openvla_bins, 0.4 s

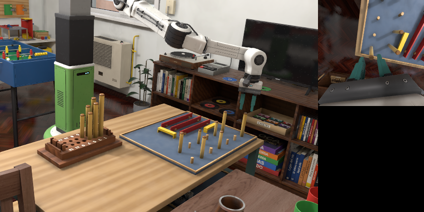R 394 5 1583, -8 94 33, -95 -18 27, 36. Base. Camera 658, 8 -94 -33

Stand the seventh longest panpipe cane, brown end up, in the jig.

128 129 128 128 128 128 98 128 128 128
